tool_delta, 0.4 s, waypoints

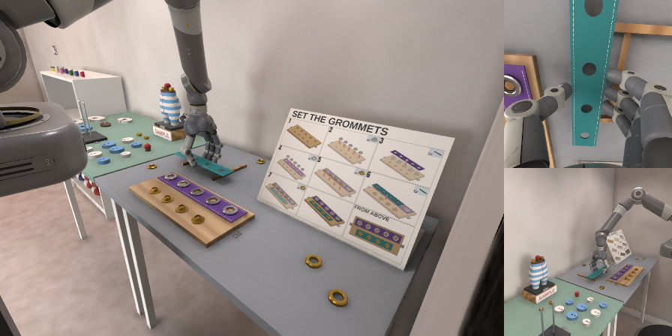R -182 387 927, 0 100 0, 67 0 74, 49, tips 0 -37 176, 30 36 178, 0 36 178, -30 35 178. Camera 435, 1 41 91, 100 -1 0

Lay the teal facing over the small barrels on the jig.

R413374487500500500485t500509498i500494499m500494499r500494499
